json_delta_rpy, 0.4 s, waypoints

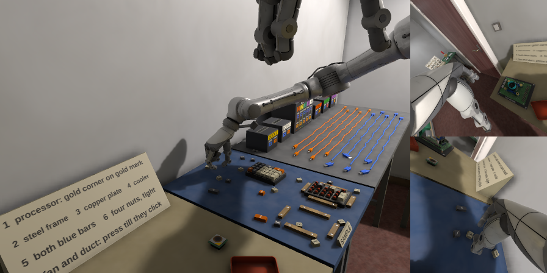R 542 -605 48, 0 1 -100, 98 19 0, 10, tips 17 32 122, 18 70 124, 6 47 80, -11 43 71. L 673 47 521, 0 0 -100, -100 0 0, 104, tips 9 10 133, 25 -112 135, 6 -113 135, -11 -113 131. Base. Camera 874 288 542, -28 -89 -36, -95 32 -4

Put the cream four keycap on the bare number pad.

{"right": {"position": {"x": 3.1, "y": 2.0, "z": -43.6}, "rotation": {"roll": -0.5, "pitch": 0.2, "yaw": 0.0}, "thumb": {"thumb_x": 0.5, "thumb_y": -0.1, "thumb_z": 0.0}, "index": {"index_x": -0.2, "index_y": -0.2, "index_z": 0.0}, "middle": {"middle_x": -0.2, "middle_y": 0.2, "middle_z": 0.3}, "ring": {"ring_x": 0.0, "ring_y": 0.0, "ring_z": -0.5}}, "left": {"position": {"x": -0.2, "y": 0.0, "z": 0.1}, "rotation": {"roll": -0.1, "pitch": 0.0, "yaw": 0.0}}, "base": {"forward": 0.0, "left": -0.1, "turn_left": 0.0}}
